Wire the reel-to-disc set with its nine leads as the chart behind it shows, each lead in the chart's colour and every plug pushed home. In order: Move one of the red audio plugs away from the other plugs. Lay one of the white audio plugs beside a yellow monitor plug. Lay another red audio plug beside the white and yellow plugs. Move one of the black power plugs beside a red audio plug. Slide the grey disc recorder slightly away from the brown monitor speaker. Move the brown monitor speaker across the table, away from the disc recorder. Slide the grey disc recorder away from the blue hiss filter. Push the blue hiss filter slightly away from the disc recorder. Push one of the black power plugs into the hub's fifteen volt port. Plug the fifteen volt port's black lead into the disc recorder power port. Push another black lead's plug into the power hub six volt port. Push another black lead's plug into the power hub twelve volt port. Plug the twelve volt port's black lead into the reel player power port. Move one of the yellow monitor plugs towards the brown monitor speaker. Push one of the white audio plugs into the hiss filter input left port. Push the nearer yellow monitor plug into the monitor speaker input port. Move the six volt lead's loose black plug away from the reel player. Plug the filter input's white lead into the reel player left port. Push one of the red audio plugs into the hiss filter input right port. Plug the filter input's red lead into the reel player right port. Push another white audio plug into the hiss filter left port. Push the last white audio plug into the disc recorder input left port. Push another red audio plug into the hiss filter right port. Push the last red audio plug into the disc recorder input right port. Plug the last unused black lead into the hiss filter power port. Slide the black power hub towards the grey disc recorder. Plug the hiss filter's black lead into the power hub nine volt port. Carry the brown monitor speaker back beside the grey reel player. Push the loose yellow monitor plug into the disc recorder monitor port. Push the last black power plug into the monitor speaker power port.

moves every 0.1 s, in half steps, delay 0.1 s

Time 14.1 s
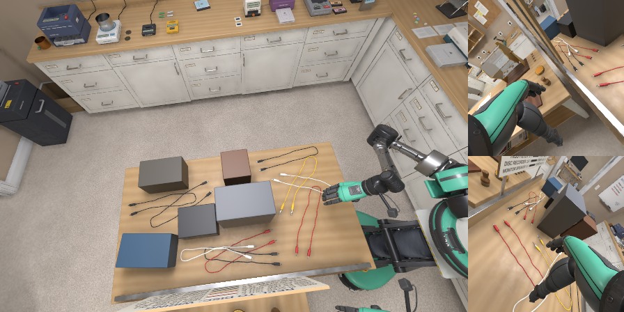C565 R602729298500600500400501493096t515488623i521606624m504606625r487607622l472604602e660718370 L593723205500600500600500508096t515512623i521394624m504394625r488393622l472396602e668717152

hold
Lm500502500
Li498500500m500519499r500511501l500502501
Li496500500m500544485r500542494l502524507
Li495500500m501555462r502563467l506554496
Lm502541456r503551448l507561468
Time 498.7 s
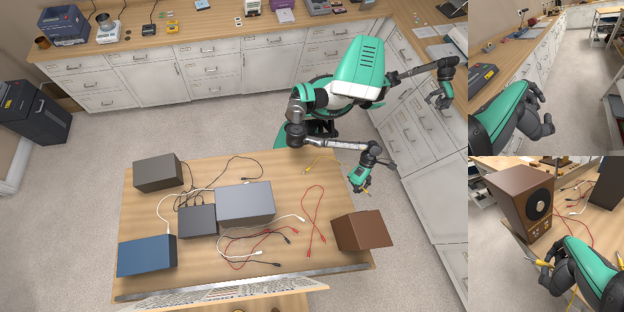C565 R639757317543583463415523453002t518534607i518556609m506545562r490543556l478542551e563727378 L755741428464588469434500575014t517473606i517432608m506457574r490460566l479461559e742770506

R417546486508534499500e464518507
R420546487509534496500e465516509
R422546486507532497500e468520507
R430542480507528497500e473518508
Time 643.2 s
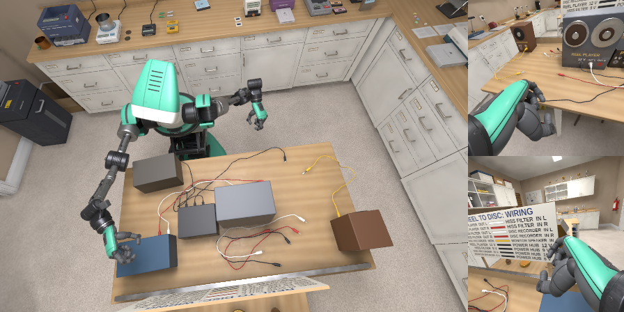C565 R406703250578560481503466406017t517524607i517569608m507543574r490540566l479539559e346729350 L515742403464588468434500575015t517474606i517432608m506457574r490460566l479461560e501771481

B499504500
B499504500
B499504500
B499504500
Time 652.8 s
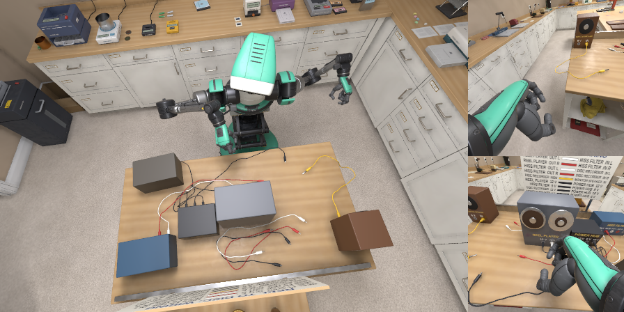C565 R493729365551586495487501401012t517528605i518566606m507543573r490540565l479539559e399724422 L631742441464588468434500575015t517474606i517432608m506457574r490460566l479461560e618771519

R551582443500498500500e526508460
R551584443
R551584443497498499500
R551584443497496499500
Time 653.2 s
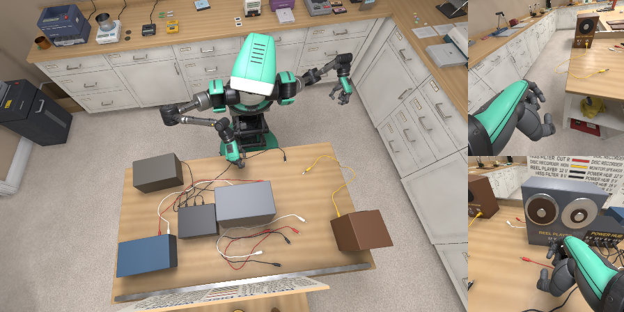C565 R504747353551586497490502401013t517527606i518567607m507543574r490540566l479539560e405726413 L631742441464588468434500575015t517474606i517432608m506457574r490460566l479461560e618771519

R549582443
R547580447500498500500e544518457
R543574455e542518462
R533556470e530516474
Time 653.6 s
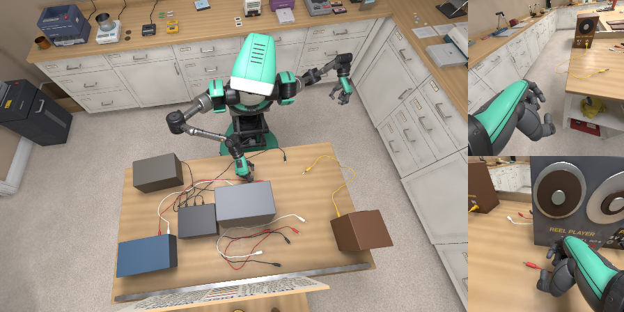C565 R514764342551586498492502400014t517527606i518567607m507543574r490540566l479539560e414730403 L631742441464588468434500575015t517474606i517432608m506457574r490460566l479461560e618771519

R522536486e518508486
R509516496e507502495
hold
hold
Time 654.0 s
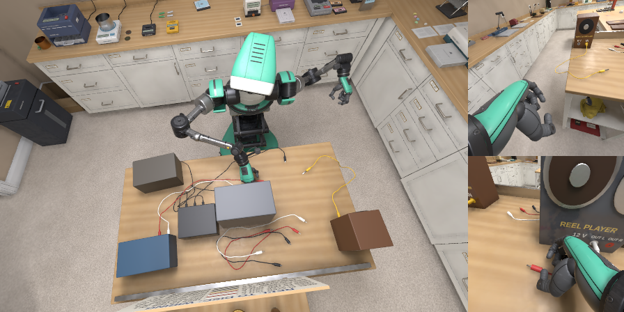C565 R519773338551586498493502400014t517527606i518567607m507543574r490540566l479539560e418732400 L631742441464588468434500575015t517474606i517432608m506457574r490460566l479461560e618771519

hold
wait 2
R504504500
R509512500
R512522501
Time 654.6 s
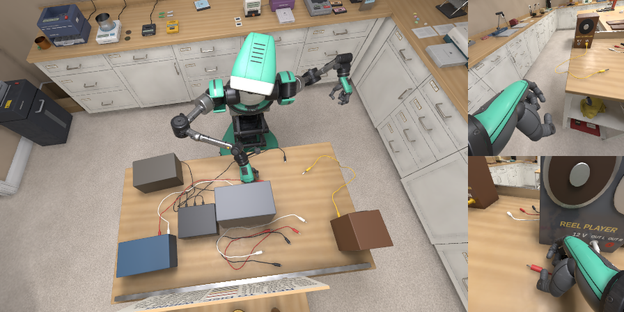C565 R519773338551586498492502400014t517527606i518567607m507543574r490540566l479539560e418732400 L631742441464588468434500575015t517474606i517432608m506457574r490460566l479461560e618771519

R512528503
R510528502
R507526501
R504518500
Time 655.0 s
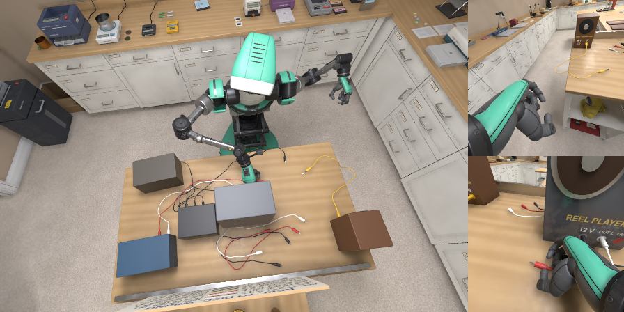C565 R522778338551586498492502400014t517527606i518567607m507543574r490540566l479539560e420734398 L631742441464588468434500575015t517474606i517432608m506457574r490460566l479461560e618771519

R504510500
R502504499
R500502500
hold
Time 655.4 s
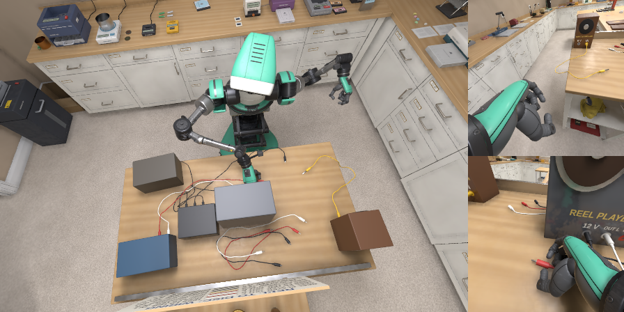C565 R523781338551586498492502400014t517527606i518567607m507543574r490540566l479539560e421736397 L631742441464588468434500575015t517474606i517432608m506457574r490460566l479461560e618771519

hold
R500498500t500505500i500496500
hold
Ri500495500
Rt500502500i500495500
hold
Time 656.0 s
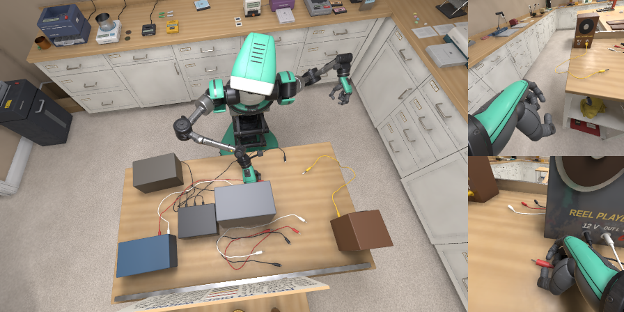C565 R523781338551586498492502400007t517531606i518563607m507543574r490540566l479539560e421736397 L631742441464588468434500575015t517474606i517432608m506457574r490460566l479461560e618771519

Rt500502500i500495500
R500498500t500502500i500495500
R500496500t500503500i500495500
R500490500t501503498i501496498l500500499
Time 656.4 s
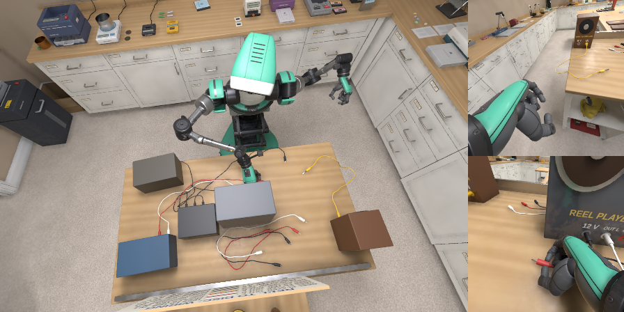C565 R523781338551586498492502400003t517533607i518558608m507543574r490540566l479539560e421735397 L631742441464588468434500575015t517474606i517432608m506457574r490460566l479461560e618771519

R499482503t502513492i503488492m500500497r500500497l500500497
R491470504500506500500t503521486i505481485l501500497
R480464509502514499500t503523485i505480484m500500497r500500497
R467462514504524498500t503523486i505479485m500500497r500500497l501501498e483474516
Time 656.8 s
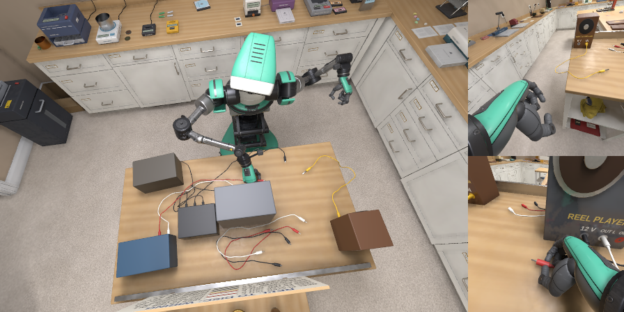C565 R521776338551586496489502401000t518535606i519557608m507543571r490540564l479539557e420734398 L631742441464588468434500575015t517474606i517432608m506457574r490460566l479461560e618771519

R453466518506530499500t502519489i504482488m500500497r500500497l501501498e479478518
R447468519508534499500t501514492i503485491m500500497r500500497l500500498e478484519
R443474520510536498500t501515491i503485490m500500497r500500497l500500498e478486520
R445470520507538497500t502517490i504483488m500500497l500500498
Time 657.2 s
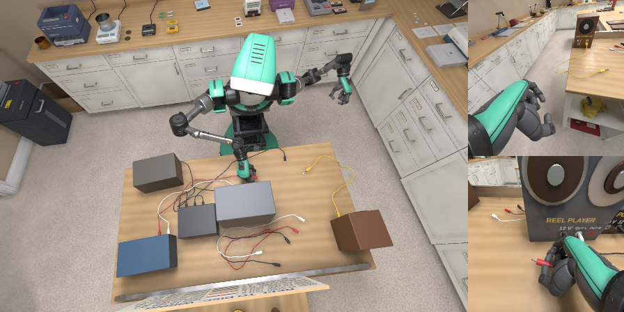C565 R513771341551586490471506405000t518535606i519557608m507543568r490540561l479540555e416731401 L631742441464588468434500575015t517474606i517432608m506457574r490460566l479461560e618771519

R447474519507538497500t502520488i504481486m500500497r500501497l500501498
R450486511507538497500t503522486i505479484m500500497l500501498
R452492501505538498500t503524484i505477482m500501498
R454498499506538499500r499501499l500501499
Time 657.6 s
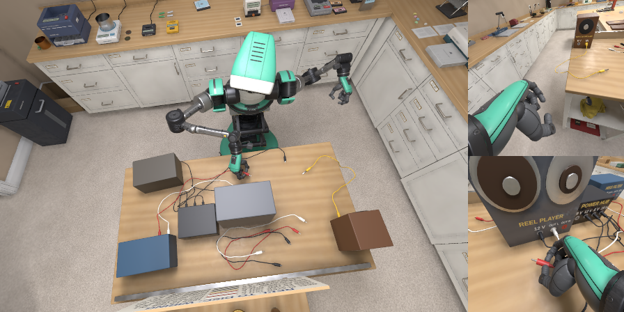C565 R501765344549585479444512418000t518535606i518557608m507544564r491541557l479541552e412728406 L631742441464588468434500575015t517474606i517432608m506457574r490460566l479461560e618770519

R455500498505538498500m500501499l500501499
R457500497505538498500i505477481r499501499
R456502495505538498500t503522485i505478483r500501499e500494500
R456502495505538498500t502518488i504481486e501492502
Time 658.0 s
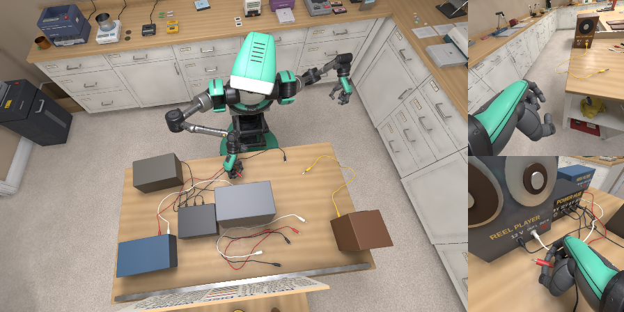C565 R492765343544585470426515434000t518535606i519557608m507545563r490542556l478542551e412728406 L631742441464588468434500575015t517474606i517432608m506457574r490460566l479461560e618770519

R458502494505536496500t502518489i504482487r500502499e500494500
R459500492504536494500
R461510486504538494500
R467516475503538492500t501513492i503486490m500501499l500500499
